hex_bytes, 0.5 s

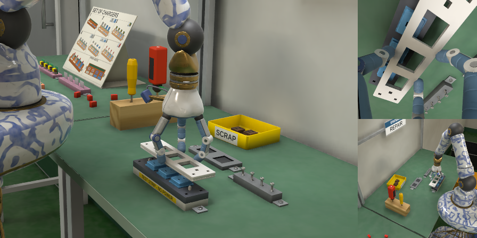R 15 399 1081, -1 100 0, 86 1 52, 65, tips 0 -46 147, 32 21 146, -32 21 146. Base. Camera 467, 1 28 96, 100 -3 0

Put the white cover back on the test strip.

78770C874800800800A5A8007ED8028178087FE7EC8117FD800800800
